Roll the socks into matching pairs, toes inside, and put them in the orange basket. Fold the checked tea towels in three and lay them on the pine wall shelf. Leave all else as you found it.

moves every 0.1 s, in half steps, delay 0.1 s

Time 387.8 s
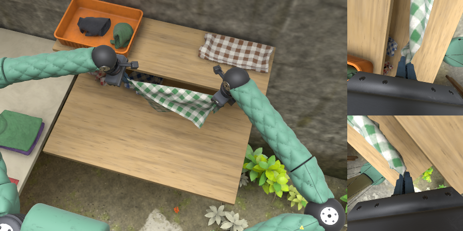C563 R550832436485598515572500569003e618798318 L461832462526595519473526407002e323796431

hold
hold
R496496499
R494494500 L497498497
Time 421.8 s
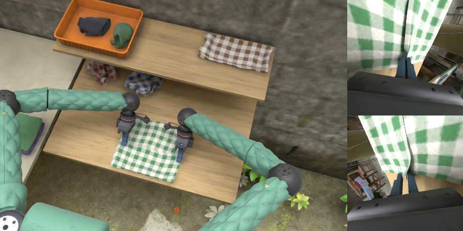C563 R513921412484581443523559578014e601829356 L451921432484581443478441422002e340842439

hold
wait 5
R499496496
hold
hold
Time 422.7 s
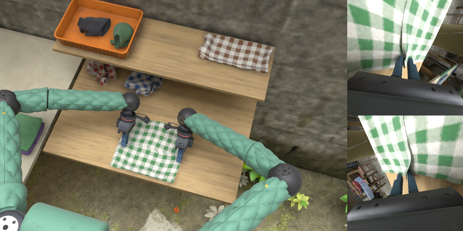C563 R513920412484581443523559578014e601829356 L451921432484581443478441422013e340842439

hold
R499494502502500499500 L499494502
R500490508504500499503 L500490508502500499504
R503486516504500499500 L505486515504500499500
R505484524504500501506 L506484521506500498506e518492505
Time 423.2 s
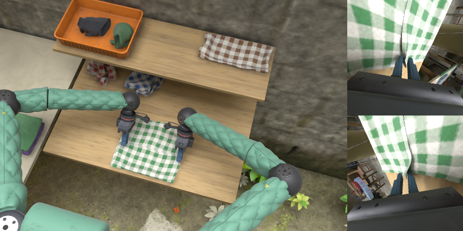C563 R513920412484581444523558578014e601828355 L451920432484581443478441422013e340842439

R506484527506500500500 L508482527506502498500e521488506
R509484531508500498506 L508482533508502498506e521488506
R511488536513500496500 L509488537513500496500
R512486545521500494507 L512486545521500494508
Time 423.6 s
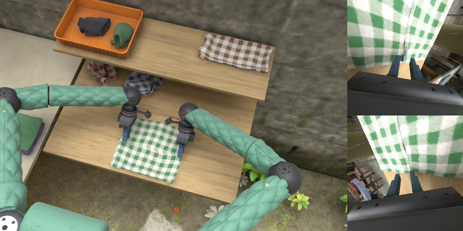C563 R514917418484583447523555580026e601826357 L453917437484583447476444420025e342838440

R511488549527500492500 L514488552527500492500
R513486555531500491507 L516488558531500491506
R513490557531502491500e493488511 L516490558531500491500e512482505
R516494560533500490500e491488511 L517494562533500490500e516482505
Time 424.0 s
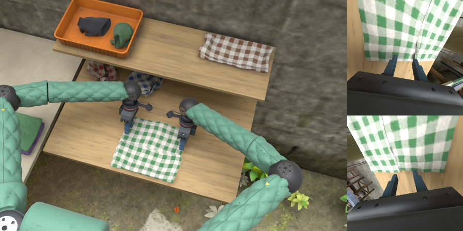C563 R518915429489592463526538589040e601823357 L456915449489592463474461412039e342835440

R516508560531500491500e490500514 L519508561533500490500e514492504
R514518560531500491500e488508516 L519520561531498491500
R511526549529500491500e488516516 L515526550527498492500
R507526536525500492500e491516513 L509526537525500492500
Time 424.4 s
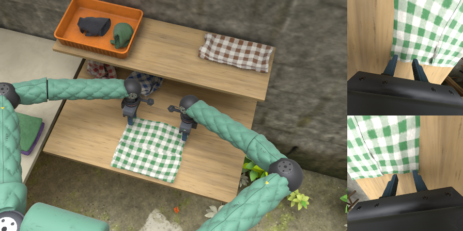C563 R521917442495599484528516595040e600821357 L460917462495599484472483405039e343831441

R503526518515500495500e493518511 L503526518517502495500
R500518506508500498500 L502518508508500498500
R501514502 L501514502
R500508500502500499500 L500508500502500499500
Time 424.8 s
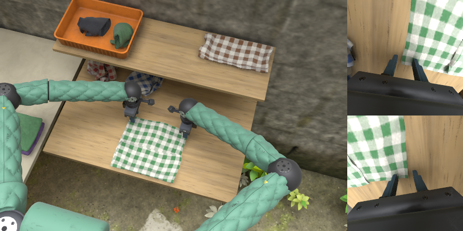C563 R522922448498600496528504596040e599823358 L461922468499600496472495404039e343833441

hold
hold
hold
hold
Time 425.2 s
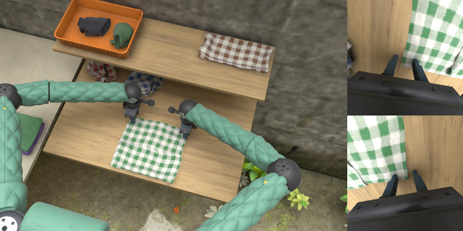C563 R522924448499600497528503596040e599824358 L461924468499600497472496404039e343833441

hold
R498498499 L499500498
R498500499 L499502498
R499502498 L499502498
R499502498 L498502499
R499502498 L499502498
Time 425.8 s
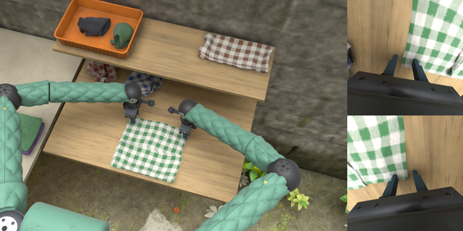C563 R522924448499600497528503596040e599824358 L461924468499600497472496404039e343834441

R499502498500500500493 L498502499500500500494
R498502494 L498502494
R498502492500500500487 L498502492500500500487
R497502490 L496502489
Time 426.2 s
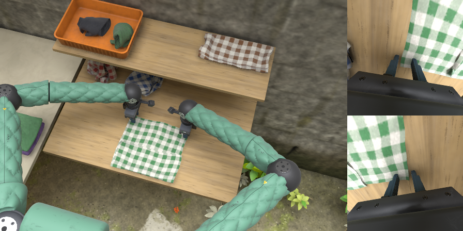C563 R522924448499600497528503596033e599824358 L461924468499600497472497404033e343834441

R497502490500500500492 L495502491500500500492
R496500489 L495502489
R497500490500500500494 L495502491500500500494
R497502490 L496502489
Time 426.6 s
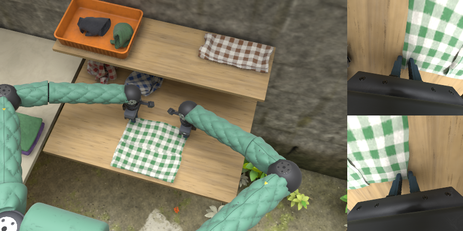C563 R522924446499600497528503596018e600824357 L461924466499600497472497404018e343834440

R497502490502500499495 L497502490500500500496
R496500489 L496500489
R496502489 L495502489500500500495
R496502489 L495502489
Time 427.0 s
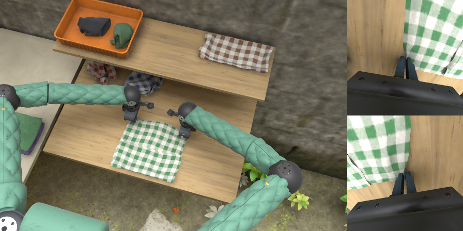C563 R521924445499600498528503596008e601824356 L460924465499600497472497404006e342834440

R497502490 L495500491
R498500492
L496502495
hold
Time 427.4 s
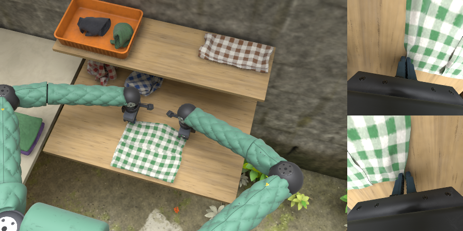C563 R521924443499600498528503596008e601824356 L460924464499600497472497404002e341834440

hold
R499502498
hold
hold
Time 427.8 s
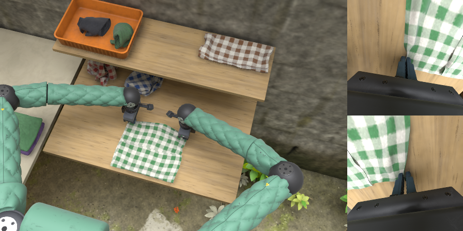C563 R521924443499600498528503596008e601824356 L460924463499600497472497404002e341834440

hold
R499498498 L499498496
R499494498 L499494496
hold
R499494498500500500495 L498494499
hold
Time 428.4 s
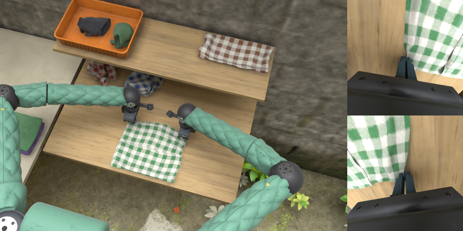C563 R521924443499600498528503596006e601824356 L460924463499600497472497404002e341834440

hold
hold
hold
hold
R499494496 L499492496502500499500
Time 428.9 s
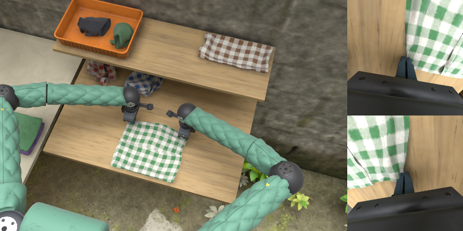C563 R521923443499600497528503596002e601824356 L460924463499600497472497404002e341834440

R498486494504500499500 L498484492504500499500
R496478489506500498500 L494472487506500498500
R494472481507500496500 L492468481508500498500
R491466478507500496500 L490466474508500498500
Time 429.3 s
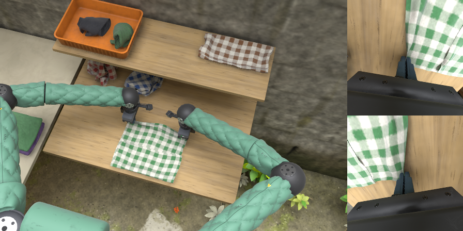C563 R521921442499600499528501596002e602823354 L459921462499600499472499404002e339832440

R490466474508500498500 L489466470508500498500
R489466470510500497500 L486466467511500496500
R489468466513500496500e510484484 L486466462515500495500e477482494
R485466458517500495500 L484466455517500495500
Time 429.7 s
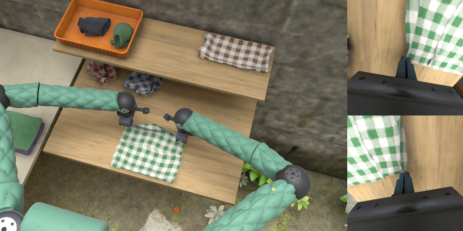C563 R519914436502600507528493596002e605819350 L457913455502600507472508404002e334829438

R483464453519500494500 L482464449517500495500
R482470449517500495500 L481470445517500495500
R482478447517500495500 L481480443517500495500
R484492446517500495500 L481494445517500495500
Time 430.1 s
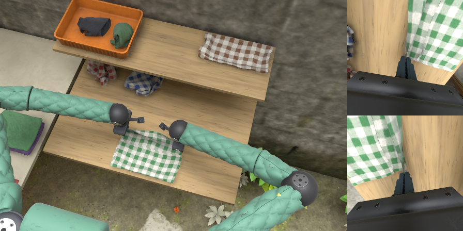C563 R515907426506598520528479594002e609816344 L453907445506598520472521406002e328825436

R482502447517500495500e507508488 L481502445517500495500e488508493
R482510447515500495500 L481510443515500495500e493510496
R482514447517500495500 L480514441515500495500
R484518446517500495500 L481518443515500495500
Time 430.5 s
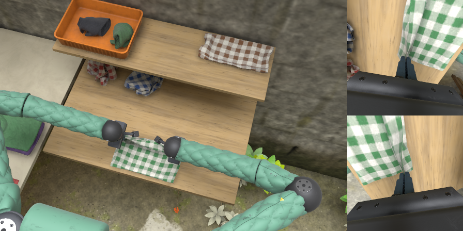C563 R512909415509594532527467591002e611817340 L450908433510594532473533409002e324826435

R483518451515500495500 L482518449515500495500
R484522455511500496500e501522502 L483520453513500496500
R485522457511500496500 L483524453511500496500
R485526458510500497500 L484526455511500496500
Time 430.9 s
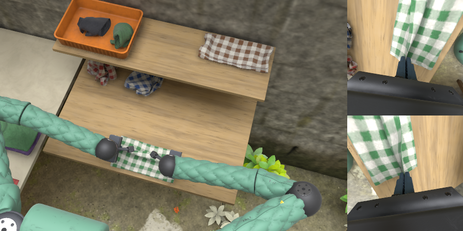C563 R509913406512590541526457587002e612822338 L446913423512590541475543413002e323831434

R486528462510500497500 L487528458510500497500
R489524470508500498500 L490524467508500498500
R494518479508500498500 L491518478506500498500
R496510489 L494508487
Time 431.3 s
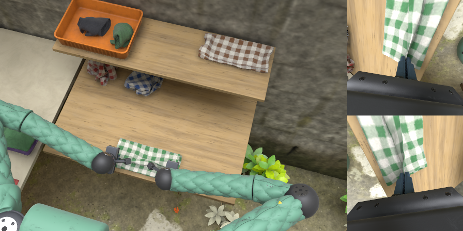C563 R507918399513588546525452584002e612829338 L444918416514588546475548416002e323838434

hold
hold
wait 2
R499496498500500500510 L499498498502500499510
R499496498500500500509 L499498498502500499509
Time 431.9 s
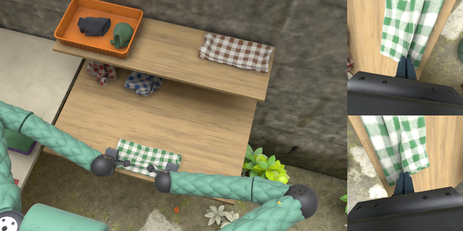C563 R506920398514587548525450583002e612830338 L443919414514587547476549417002e323839433

hold
R498498499
hold
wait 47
R498498492496500499500 L496498493494500502500
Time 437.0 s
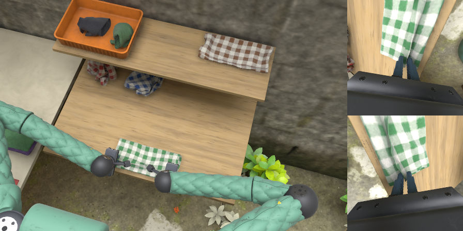C563 R506920398514587548525450583011e612830338 L444919414514587548476550417011e323839433

R495498485490500501500 L494498487490500503500e504488501
R493496477487500504500 L494496479487500504500e502488501
R492494473483500505500 L492496475483500505500
R491490471481504506500 L492492473479496506500
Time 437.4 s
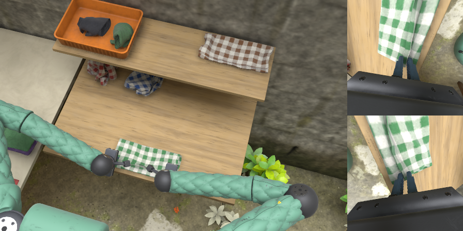C563 R506920395513590543525455586011e612829338 L443919412513589543475545414011e323838434

R491486471480508508500 L492488475478492505500
R492482473482512510500 L494480479480488502500
R493476477482516510503e503484497 L492476481481484500503
R495478483485522511500e500484500 L495476485483478499503
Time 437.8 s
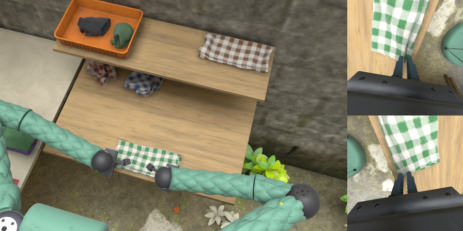C563 R504917390509595530532469590011e613827337 L441917407508595529478531407011e322836433

R496482493489526512507e499494498 L496484493485472498506
R498486501493532511500 L499488502486468496500
R502486508495536510505 L501486510488464495504
R504492511495536510500 L504492511490464495500e495504497
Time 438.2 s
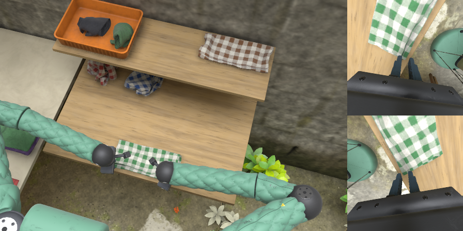C563 R504913388506598520551480584018e614825336 L441913406505598520497520402018e320836433

R505492517495538510505 L505490517492462494505
R506490519497538509500 L505490522492462494500
R506492519497536509505 L505494522492464494505
R506494521497536509500 L506494525491462492500
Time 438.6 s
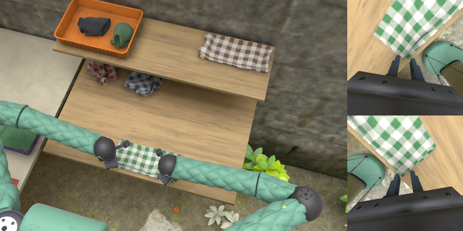C563 R505912391504599515570486570028e614826335 L442912409505599515521514403027e319837432

R506496521495536510503 L505496522492464494503
R506496519494538508500e499502504 L505496522492464494500
R505496517496536507500 L503498518493464496500e502504499
R505498515497534505500 L503500516493466498500
